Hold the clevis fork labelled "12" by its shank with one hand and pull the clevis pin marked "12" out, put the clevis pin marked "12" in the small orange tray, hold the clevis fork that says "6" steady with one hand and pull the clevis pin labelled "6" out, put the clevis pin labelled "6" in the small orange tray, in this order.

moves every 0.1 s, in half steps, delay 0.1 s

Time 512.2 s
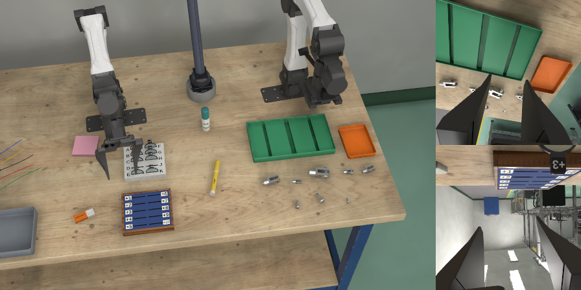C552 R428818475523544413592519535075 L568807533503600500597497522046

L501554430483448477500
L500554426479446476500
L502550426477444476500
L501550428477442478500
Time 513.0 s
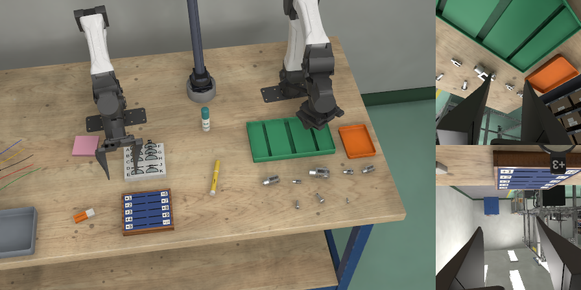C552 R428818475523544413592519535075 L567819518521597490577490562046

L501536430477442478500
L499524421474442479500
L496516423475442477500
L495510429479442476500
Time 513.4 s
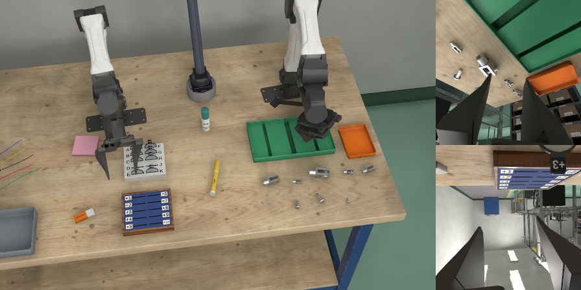C552 R428818475523544413592519535075 L566823510531594489560489579046

L492504424477444476500
L492504418475444477500
L490512415472446479500
L491524409467448482500
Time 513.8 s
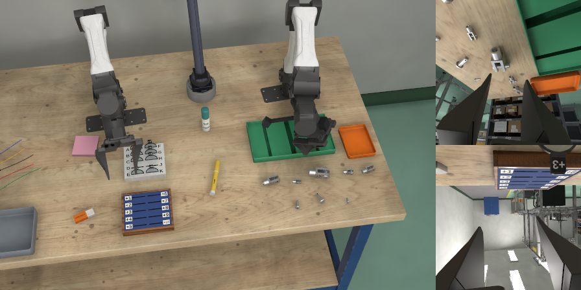C552 R428818475523544413592519535075 L563825500541590489539493592046

L497542429473452483500
L504558458480458483500
L509560480487466485500
L510554494491476487500
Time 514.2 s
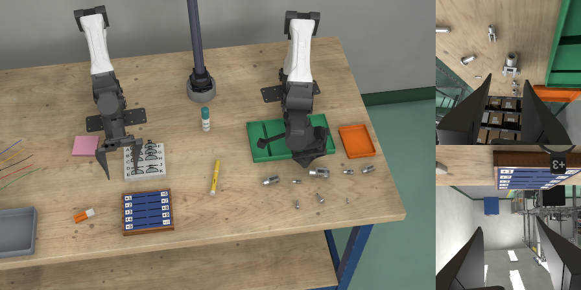C552 R428818475523544413592519535075 L562831493549587491520498598046

L507546504497484489500
L505534503
L503524497498494493500
hold
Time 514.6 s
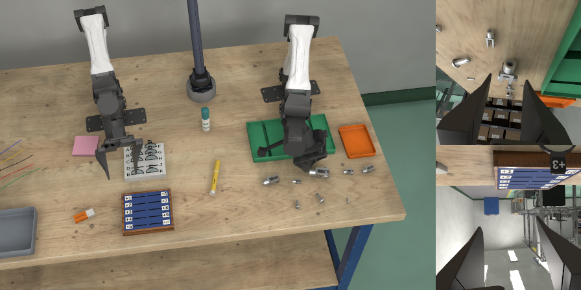C552 R428818475523544413592519535075 L563835493552585494512499599046

hold
L507522498501500494500
L519528497504502493500
L527540498506502491500
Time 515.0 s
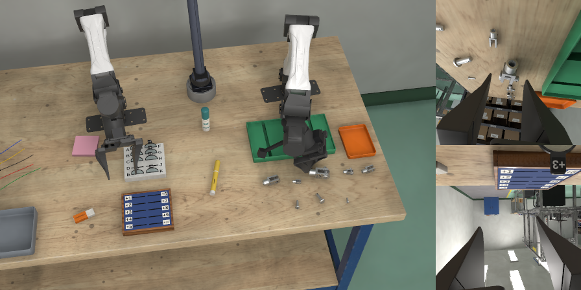C552 R428818475523544413592519535075 L563835493553585493511501599046

L533552500508502492500
L533558502510500492500
L533558502
L527552500508498494500
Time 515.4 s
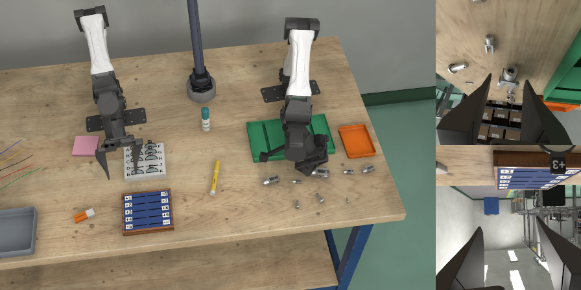C552 R428818475523544413592519535075 L566840493554584496511498599046

L520546501
L516540502
L514532503
L513526505
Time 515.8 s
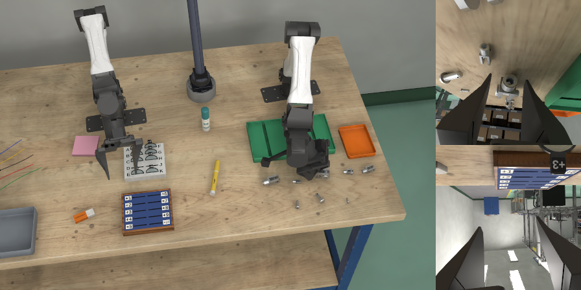C552 R428818475523544413592519535075 L567844493554584497510496599046

hold
hold
L513518505505500495500
hold
L513516505505500495460
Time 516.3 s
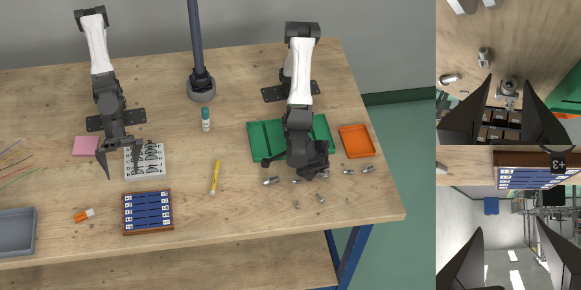C552 R428818475523544413592519535075 L567845493554584497510497599046

L513516505505500495460
L513514505505500495463
hold
hold
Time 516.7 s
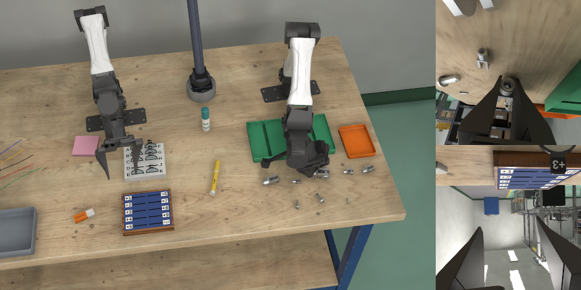C552 R428818475523544413592519535075 L567846493555584498510496599019

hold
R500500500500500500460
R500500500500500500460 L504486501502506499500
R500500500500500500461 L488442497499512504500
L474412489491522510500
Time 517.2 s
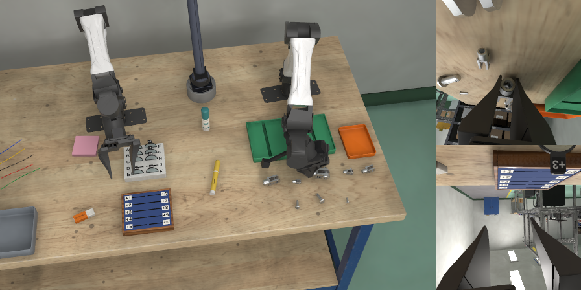C552 R428818475523544413592519535049 L567846493555584498511496599019

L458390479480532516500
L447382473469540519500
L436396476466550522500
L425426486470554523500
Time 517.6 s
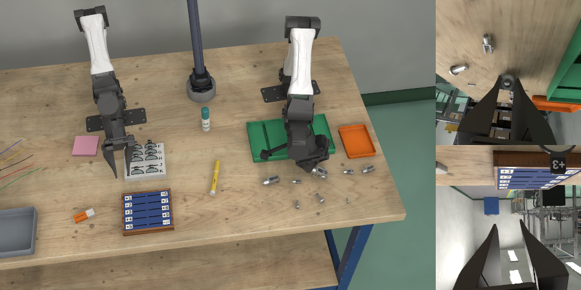C552 R428818475523544413592519535032 L565837492551585489519501598020

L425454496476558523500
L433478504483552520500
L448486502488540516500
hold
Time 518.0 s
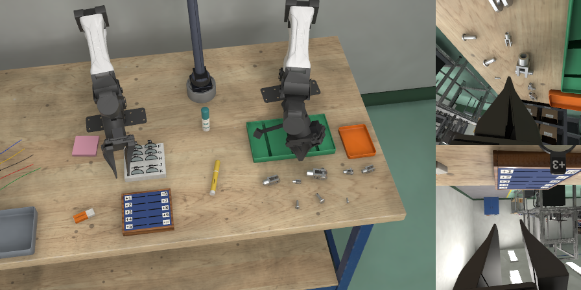C552 R428818475523544413592519535032 L557827492539587468539515591000

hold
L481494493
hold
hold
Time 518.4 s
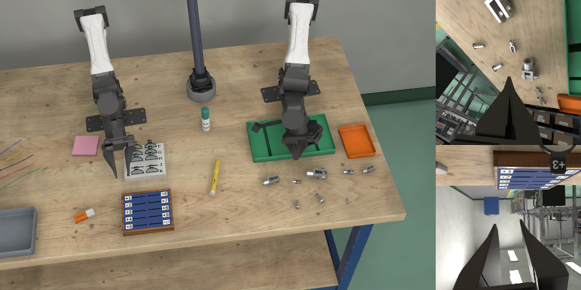C552 R428818475523544413592519535032 L554826491533587463546519586000

L500500500500500500500
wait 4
L511504507506486493540
L521510514510472486540
L534516514515460479540
L541520510516454475500
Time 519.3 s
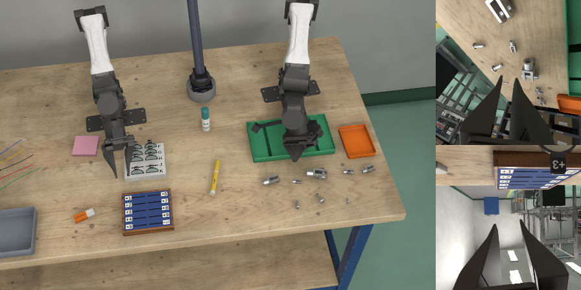C552 R428818475523544413592519535032 L555826491534587464544518588028

L542522506517452473500
L541522502514454475500
L534526502514460477500
L529530501512466478500
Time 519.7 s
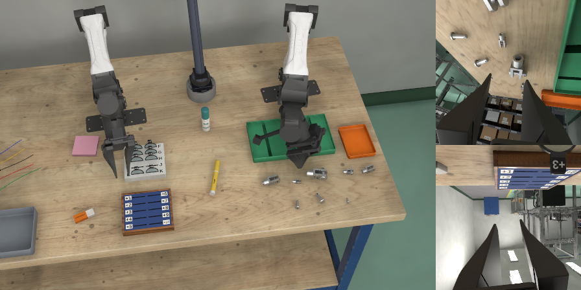C552 R428818475523544413592519535032 L559830492548585480527508596046

L522528503511474482500
L516524502508480485500
L508514500
L505504497502492492500
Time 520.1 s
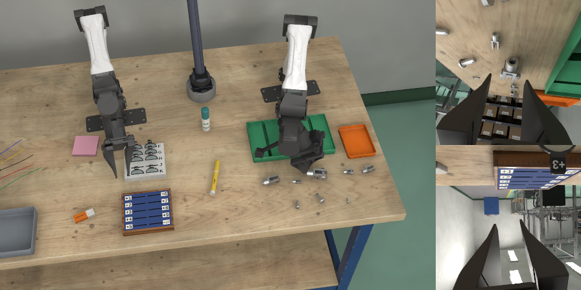C552 R428818475523544413592519535032 L562835492555583492514500599046

hold
hold
L512516493501500494500
L522534493504502493500
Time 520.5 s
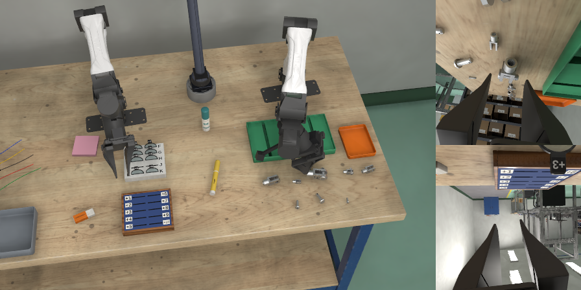C552 R428818475523544413592519535032 L563836492557582494511500599046

L526546494506502491500
L528554495506500491500
L529556499508500492500
L527552500508498492500
